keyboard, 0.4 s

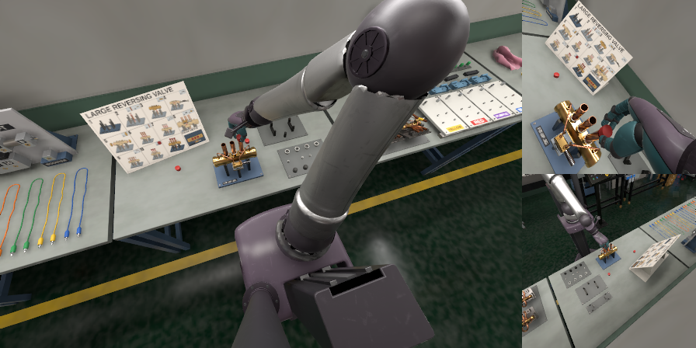R -81 587 464, 0 100 0, -67 0 74, 15, tips 16 32 124, 25 61 126, 7 62 125, -10 43 56, -22 42 51. Base. Camera 823, 0 89 46, 100 0 0

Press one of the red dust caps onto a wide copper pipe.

> d1 f9 w1 k1 j2 x15
